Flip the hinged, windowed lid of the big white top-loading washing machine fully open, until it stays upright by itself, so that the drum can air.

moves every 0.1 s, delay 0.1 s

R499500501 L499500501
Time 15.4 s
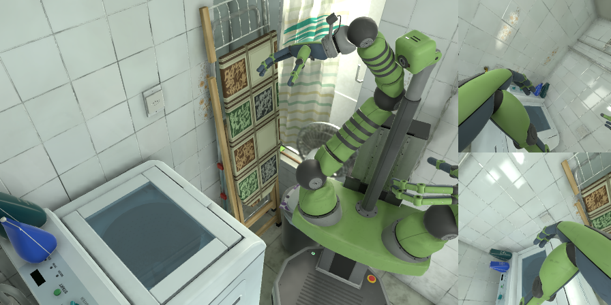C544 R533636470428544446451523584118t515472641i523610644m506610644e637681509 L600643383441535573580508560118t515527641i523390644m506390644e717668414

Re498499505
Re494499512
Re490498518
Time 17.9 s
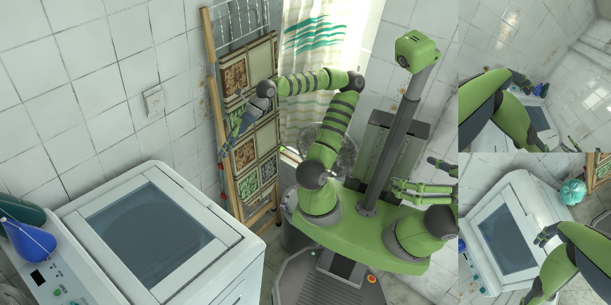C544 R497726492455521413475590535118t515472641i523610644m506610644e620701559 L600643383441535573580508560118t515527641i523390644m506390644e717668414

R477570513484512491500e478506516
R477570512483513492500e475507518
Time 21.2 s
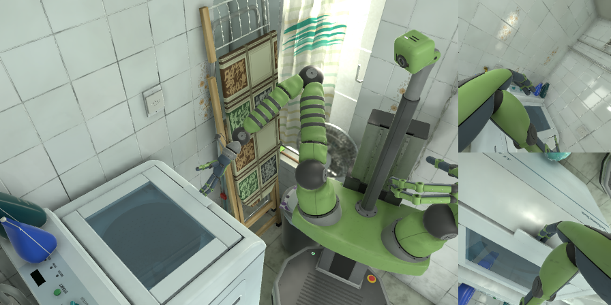C544 R469769491431497428499600497118t515472641i524623640m506623641e583702571 L599643383441535573580508560118t515527641i523390644m506390644e717669414

R498438496i499487503m500487502
R496431495497500503500i499487503m499487502
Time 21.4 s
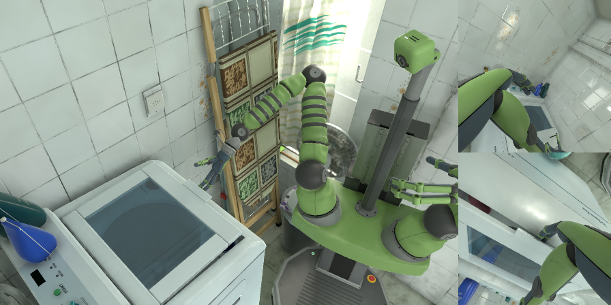C544 R468761490431497428498600497118t515472641i524616642m507616643e586700570 L599643383441535573580508560118t515527641i523390644m506390644e717668414

R493427492i499487503m499487502
R491425489497500504500e509489489
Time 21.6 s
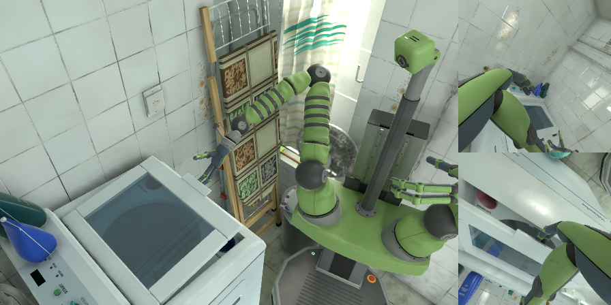C544 R467751490431496428498600497118t515472641i523613643m506613643e590697567 L599643383441535573580508560118t515527641i523390644m506390644e717668414

R488425487i499490502e502488489
R486425484497500504500e496488490
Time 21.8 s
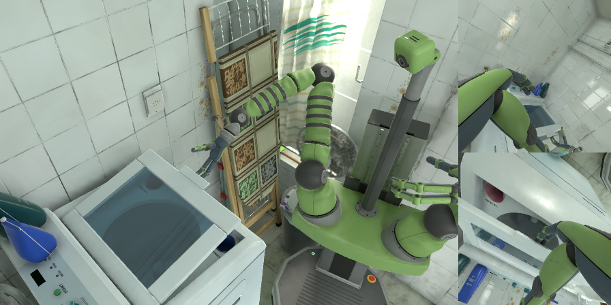C544 R466740489430495428497600496118t515472641i523610644m506610644e592695565 L600643383441535573580508560118t515527641i523390644m506390644e717668414

R483426481496500504500e490485488
R480428479e485483486
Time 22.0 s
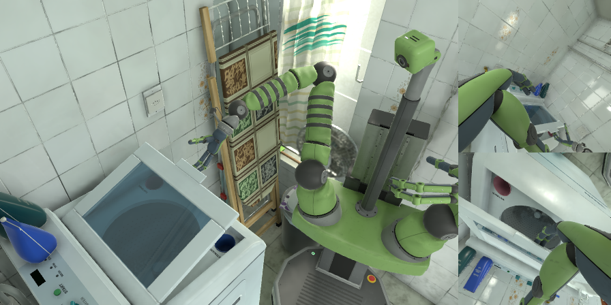C544 R464729487431494428496600495118t515472641i523609644m506609644e592692563 L600643383441535573580508560118t515527641i523390644m506390644e717668414

R478429476496499504500i500493502
R476432474496499504500i500494501
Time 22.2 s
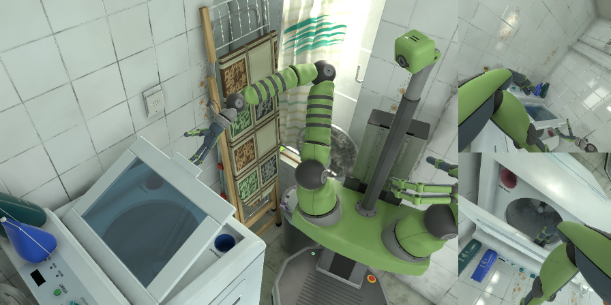C544 R461718484430492429494600494118t515472641i523609644m506609644e590689560 L600643383441535573580508560118t515527641i523390644m506390644e717668414

R473433471496500504500m500494500
R471436469496500504500m500495500
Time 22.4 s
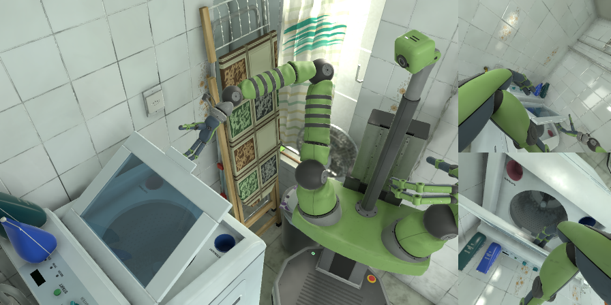C544 R458708480431490428493600493118t515472641i523609644m506609644e587686558 L600643383441535573580508560118t515527641i523390644m506390644e717668414

R469438466496500504500i499495501
R467441464496500504500e463481475
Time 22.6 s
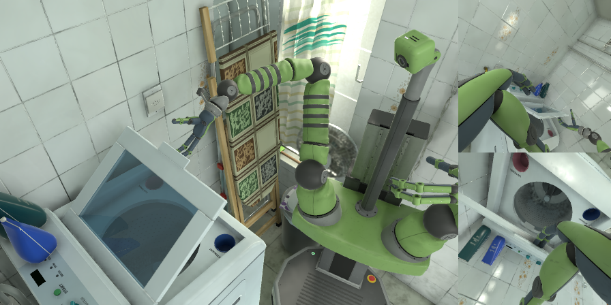C544 R453698476431488429492599491118t515472641i523609644m506609644e582682553 L599643383441535573580508560118t515527641i523390644m506390644e717668414

R465444462496500504500i500495501m500496500
R463447460496500504500i500496501m500496501
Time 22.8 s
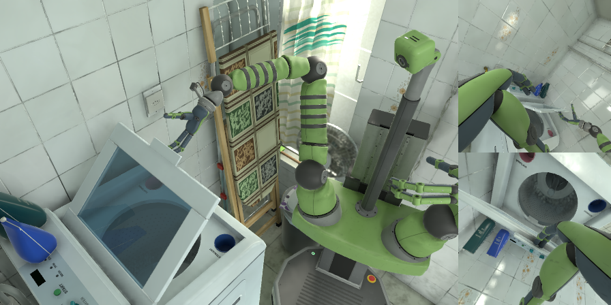C544 R448689470431486429491599490118t515472641i523609644m506609644e577679549 L599643383441535573580508560118t515527641i523390644m506390644e717668414

R461450458496500504500
R459454456496500504500
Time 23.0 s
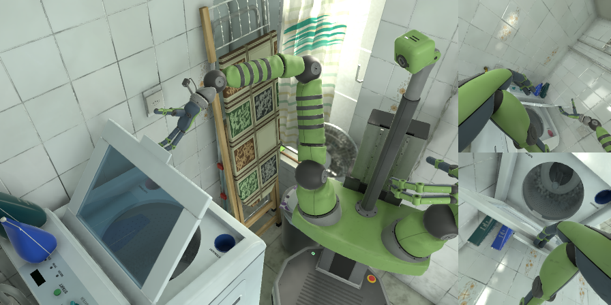C544 R442680464432484429489599488118t515472641i523609644m506610643e570676544 L599643383441535573580508560118t515527641i523390644m506390644e717668414

R458458455495500505500
R456462453495501505500i500497501
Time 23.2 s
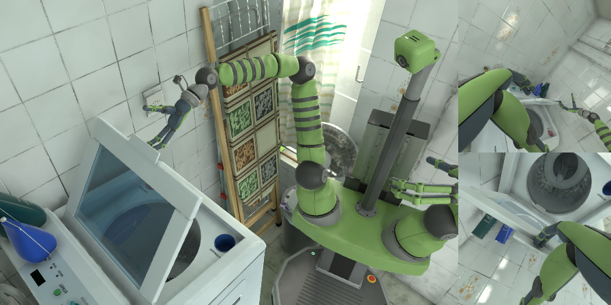C544 R436673458432482429488598487118t515472641i523609644m506611644e564673538 L599643383441535573580508560118t515527641i523390644m506390644e717668414

R455466452495501505500
R453471451496501504500
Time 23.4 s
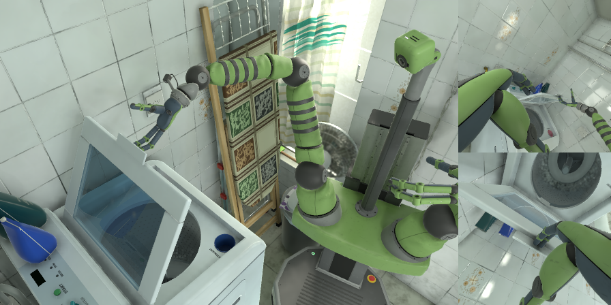C544 R429666451433479429486598485118t515472641i523608644m506611644e557671531 L599643383441535573580508560118t515527641i523390644m506390644e717668414

R452475450496500504500i500499500
R451479449496500504500i499500500
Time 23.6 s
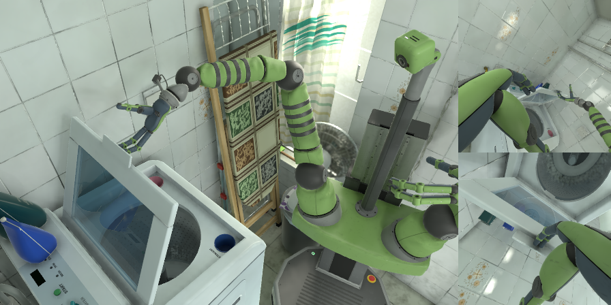C544 R422661443433477430484597483118t515472641i523607645m506610644e550669522 L599643383441535573580508560118t515527641i523390644m506390644e717668414

R451482448495500505500i500501499
R452485449496501505500i500503499
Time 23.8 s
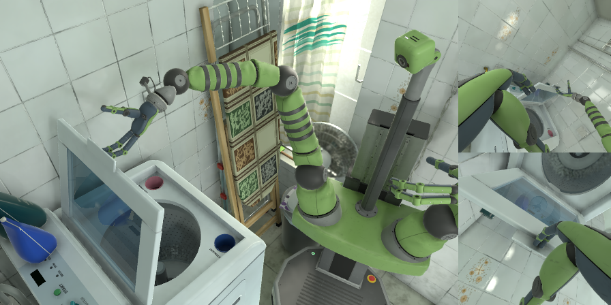C544 R414658435433475430483597481118t515472641i523607645m506609644e544668511 L599643383441535573580508560118t515527641i523390644m506390644e717668414

R454489452496501505500m500498500
R460494458496501504500
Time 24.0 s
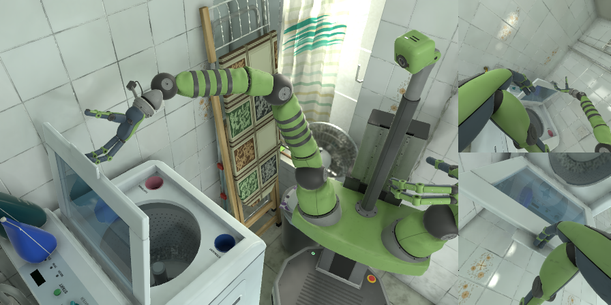C544 R406655427434472431481596479118t515472641i523608644m506607644e538669498 L599643383441535573580508560118t515527641i523390644m506390644e717668414

R466498465i500501500m501500500
R475500474497500502500m500502500
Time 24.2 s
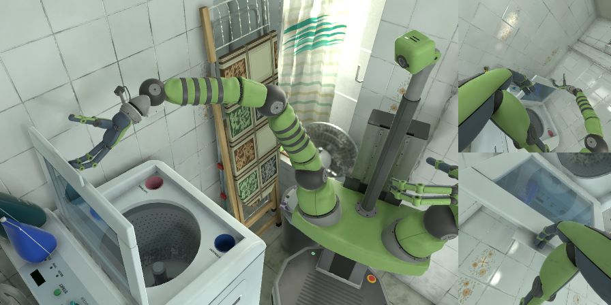C544 R399654419434469431479595478118t515472641i523610644m506606644e531672486 L599643383441535573580508560118t515527641i523390644m506390644e717668414

R482500481m500504500
R490500490m500505500
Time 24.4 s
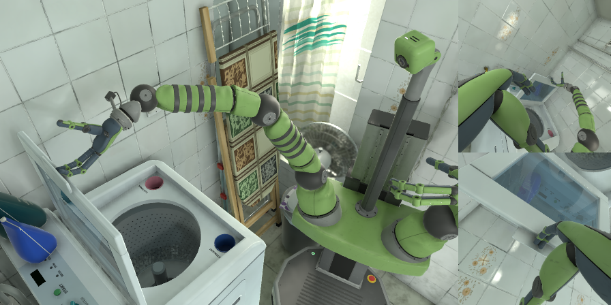C544 R395654414434468432478595477118t515472641i523610644m506606644e526675480 L599643383441535573580508560118t515527641i523390644m506390644e717668414

R495499495499500501500m500505499
R499499499m500506499
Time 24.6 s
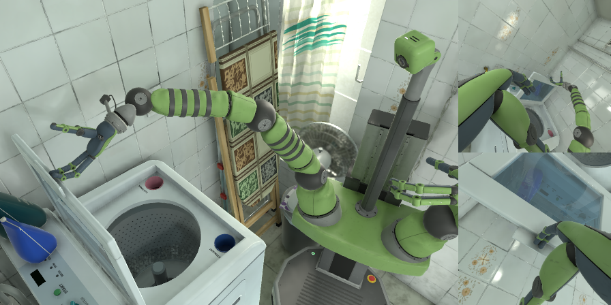C544 R392654412435467432477594476118t515472641i523610644m506607644e523677477 L599643383441535573580508560118t515527641i523390644m506390644e717668414

Rm500506499
hold
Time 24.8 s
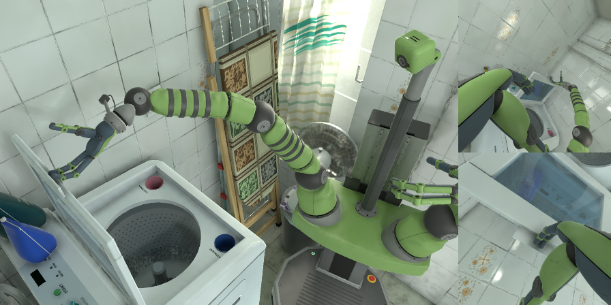C544 R392653412435467432477594476118t515472641i523610644m506608644e523678477 L600643383441535573580508560118t515527641i523390644m506390644e717668414

hold
R510502509m500506499
R521504521
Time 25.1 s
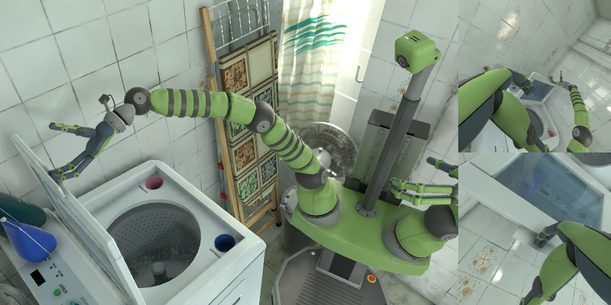C544 R392653412435467432477594476118t515472641i523610644m506609644e523678477 L600643383441535573580508560118t515527641i523390644m506390644e717668414

R535505536m500506500
R546504548m500501500
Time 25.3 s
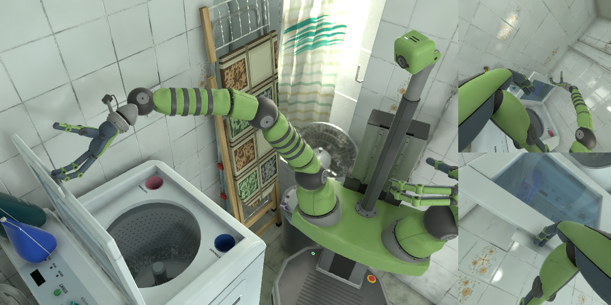C544 R395654415435467432477594476118t515472641i523610644m506614643e526676479 L599643382441535573580508560118t515527641i523390644m506390644e717668414

R552505553m500497501
R552507552
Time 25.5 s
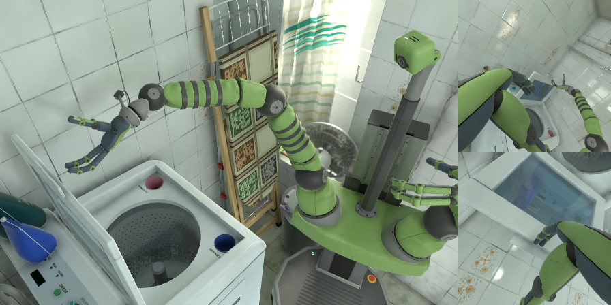C544 R402655423435466432476594475118t515472641i523610644m506614643e533671489 L599643383441535573580508560118t515527641i523390644m506390644e717668414

R546507545m500497500
R537505536
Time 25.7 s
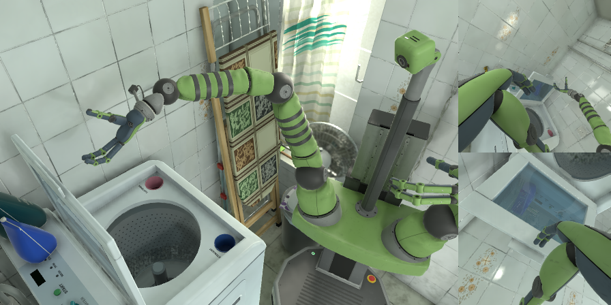C544 R410656431435466433476594475118t515472641i523610644m506612644e540668503 L600643383442535573580508560118t515527641i523390644m506390644e717668414

R525502523
hold
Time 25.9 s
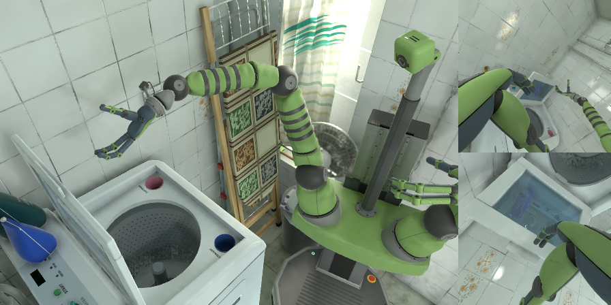C544 R416657437435466432476594475118t515472641i523610644m506610644e545669514 L599643383441535573580508560118t515527641i523390644m506390644e717668414

hold
hold
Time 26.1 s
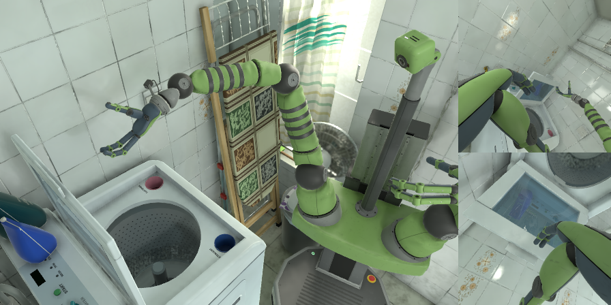C544 R418657438435466432477594475118t515472641i523610644m506610643e547669518 L599643383441535573580508560118t515527641i523390644m506390644e717668414

hold
hold
hold
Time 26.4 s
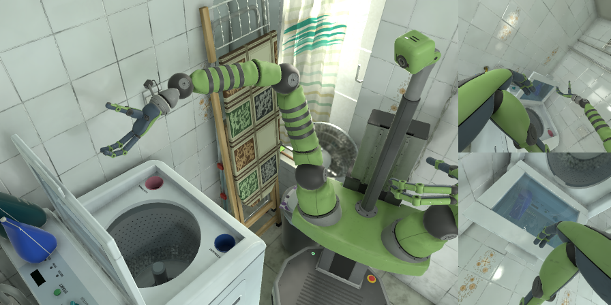C544 R418657438435466432477594476118t515472641i523610644m506610643e547669518 L599643383441535573580508560118t515527641i523390644m506390644e717668414

R501499501
R502499502
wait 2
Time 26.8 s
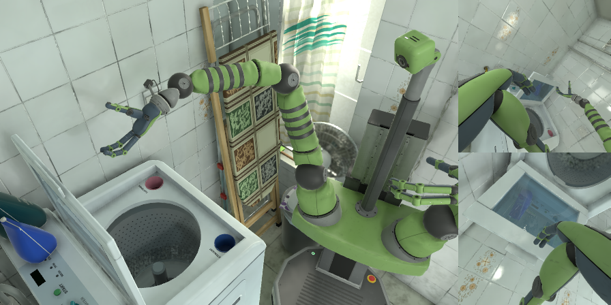C544 R418657439435466432477594475118t515472641i523610644m506610643e547669518 L599643383441535573580508560118t515527641i523390644m506390644e717668414

hold
hold
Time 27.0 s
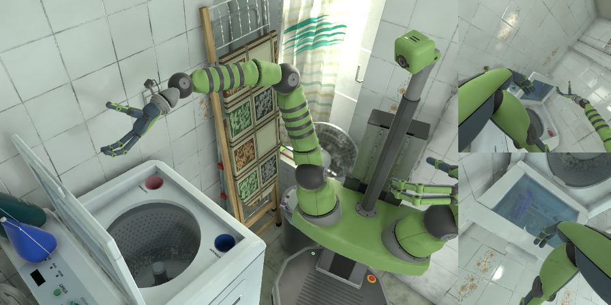C544 R418657439435466432477594475118t515472641i523610644m506610643e548669519 L599643383441535573580508560118t515527641i523390644m506390644e717668414

hold
hold
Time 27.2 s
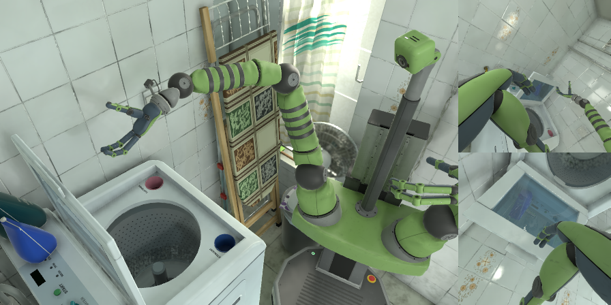C544 R418657439435466432477594475118t515472641i523610644m506610643e548669519 L599643383441535573580508560118t515527641i523390644m506390644e717668414

hold
hold
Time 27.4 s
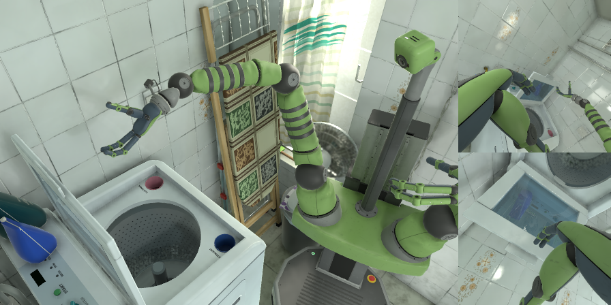C544 R418657439435466432477594475118t515472641i523610644m506610643e548669519 L599643383441535573580508560118t515527641i523390644m506390644e717668414

hold
hold
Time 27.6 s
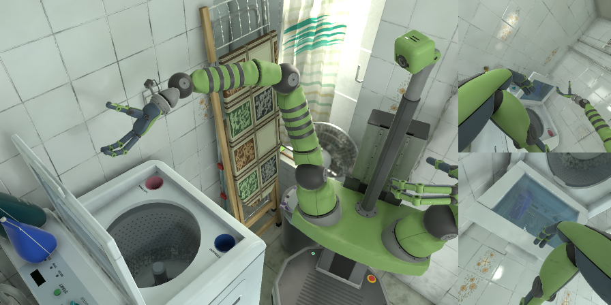C544 R418657439435466432477594475118t515472641i523610644m506610643e548669519 L599643383441535573580508560118t515527641i523390644m506390644e717668414

done
